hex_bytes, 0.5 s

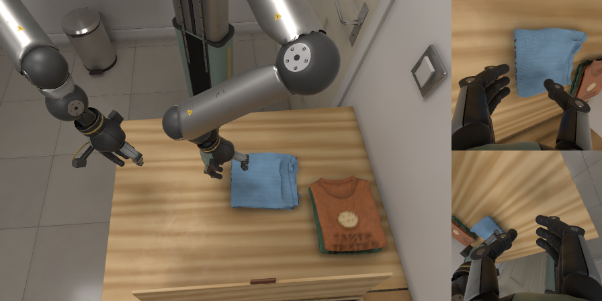R -260 721 360, 28 96 -6, -83 27 49, 32, tips 0 -26 145, 23 24 146, 0 24 147, -23 24 146. L -1 831 381, 34 94 -2, 94 -34 -8, 59, tips 0 39 145, 23 -37 147, 0 -37 146, -23 -37 146. Base. Camera 925, -2 88 47, 100 2 0

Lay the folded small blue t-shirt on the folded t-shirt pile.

804804800800800800BF08008008008008008008008008008008008007EE78D9ED7ED81F79AA1E8007A97FD800861800800861800800861800800800800
